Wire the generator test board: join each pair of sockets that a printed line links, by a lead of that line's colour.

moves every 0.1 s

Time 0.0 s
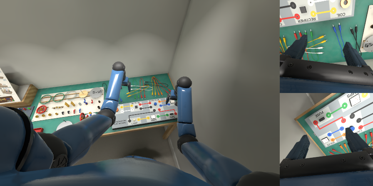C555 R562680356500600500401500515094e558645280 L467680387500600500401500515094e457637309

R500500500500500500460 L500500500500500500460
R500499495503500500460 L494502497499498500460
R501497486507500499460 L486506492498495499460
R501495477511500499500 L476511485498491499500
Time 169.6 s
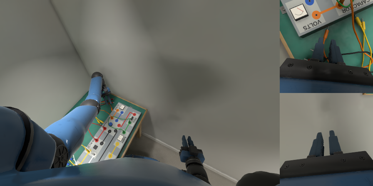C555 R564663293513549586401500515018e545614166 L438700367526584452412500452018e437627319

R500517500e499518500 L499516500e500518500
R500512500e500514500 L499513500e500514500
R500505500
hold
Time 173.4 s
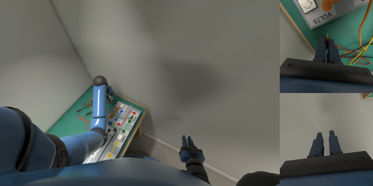C555 R564663293513549586401500515018e545615166 L443688369503599510412507454010e448649286

L511493490516500510500
L511493489516500510500
L511493489516500510500
L510494489516500509500
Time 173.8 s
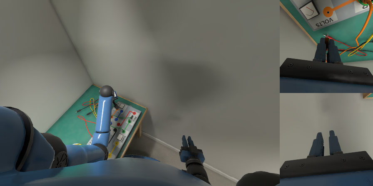C555 R564663293513549586401500515018e544615166 L448685365490595531411505455010e450653268

L510494488516500509500
L510495488516500510500
L510497488516501510500
L509499488516501509500
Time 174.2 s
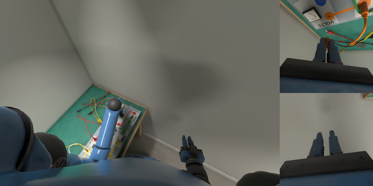C555 R564663293513549586401500515018e545615166 L453683359475580555410502456010e448654251

L508501489516500509500
L507506490514500508500
L506512492511501506500
L503516496506501504500
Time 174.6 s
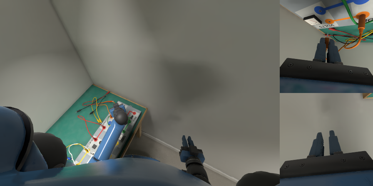C555 R564663293513549586401500515018e545615166 L456685355467563570410500457010e442652241

L501517499
L500511499500500500500
hold
hold
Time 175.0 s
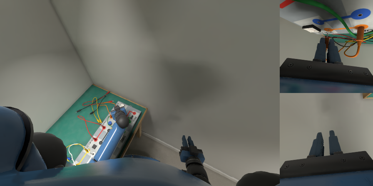C555 R564663293513549586401500515018e545614166 L456690354466561572410500457010e441652240

L500500500
hold
L499502500
L499505500
